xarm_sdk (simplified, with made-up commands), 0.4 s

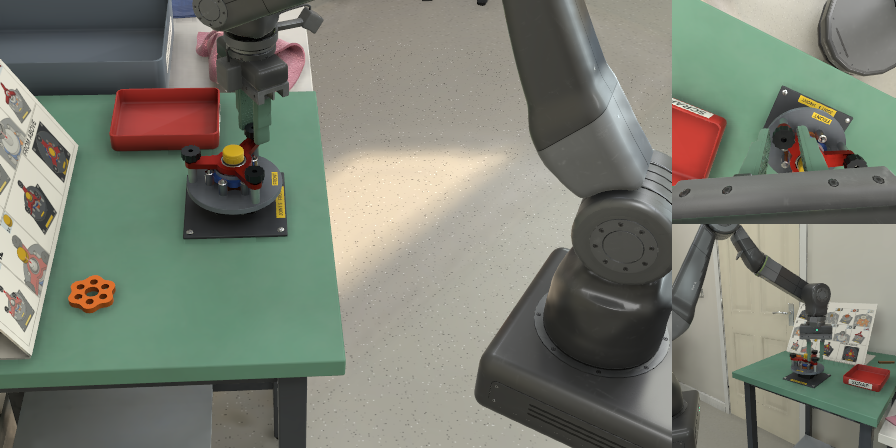R 579 7 938, 0 0 -100, -91 42 1, 31. Base. Camera -81 912 1705, 38 -66 -64, -85 -52 3
arm.set_servo_cartesian([579.0, 7.1, 938.5, 179.7, 0.1, -114.8])
arm.set_gripper_position(243)
base.move(0.0, 0.0, 0.0)

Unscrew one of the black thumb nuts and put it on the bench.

arm.set_servo_cartesian([579.2, 6.9, 938.5, 180.0, -0.3, -144.5])
arm.set_gripper_position(158)
